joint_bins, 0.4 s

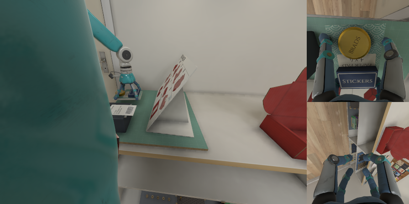R joints 18 69 -25 138 50 -71 54, 403 -280 996, 54 24 -80, 82 5 57, 38, tips 0 -26 123, 26 0 123, 0 26 123, -26 0 123. L joints 19 102 -61 97 100 -47 -78, 270 619 871, -1 0 -100, -20 98 0, 126, tips 0 73 122, 84 0 118, 0 -79 119, -76 0 120. Torso joints 514. Base. Head 60 30. Camera 121 79 1133, 43 75 -50, 87 -50 0

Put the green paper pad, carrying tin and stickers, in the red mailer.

128 128 128 128 128 128 128 77 128 128 128 128 128 128 128 128 128 128 128 128 134 168 139 163 149 117 112 249 128 128 128 129 127 128 127 129 128 128 127 128 128 128 128 128 128 128
